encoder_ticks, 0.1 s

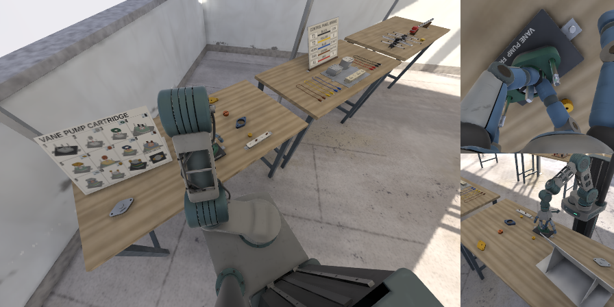R joints -58 72 20 115 1 46 -27, 485 52 67, -1 -1 -100, 98 21 -1, 0, tips 0 -10 157, 98 0 155, 0 10 157, -97 0 156. Torso joints 579. Base. Camera 5 134 719, 51 -23 -83, -41 -91 0
1389,2869,2272,3359,2056,2566,1742,0,0,-10,157,98,0,155,0,10,157,-97,0,156,579,0,0,2048

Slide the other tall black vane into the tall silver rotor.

1389,2868,2274,3359,2055,2565,1742,0,0,-6,155,97,0,155,0,3,153,-97,0,156,579,0,0,2048
